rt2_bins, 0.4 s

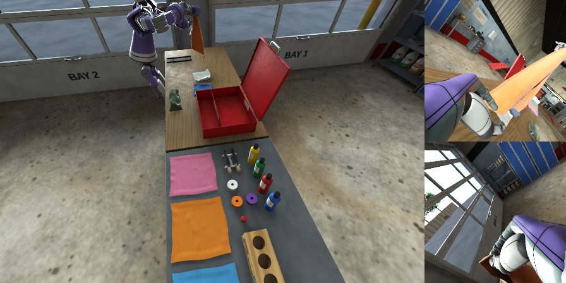R 441 -50 1306, 5 95 -31, 98 -10 -15, 0, tips 13 42 123, 17 53 124, 7 45 62, -10 43 56. L 413 125 1060, -51 -84 -20, -86 52 0, 12, tips 15 -28 124, 15 -66 125, 6 -43 74, -10 -40 66. Base. Camera 262 -1851 1734, 10 64 -76, 98 -18 -2

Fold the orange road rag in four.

0 128 128 128 128 128 128 255 128 128 128 128 128 128 128 128 128 128 128 128 128 128 128 128 128 128 223 128 128 128 128 128 128 128 128 128 128 128 128 128 128 128
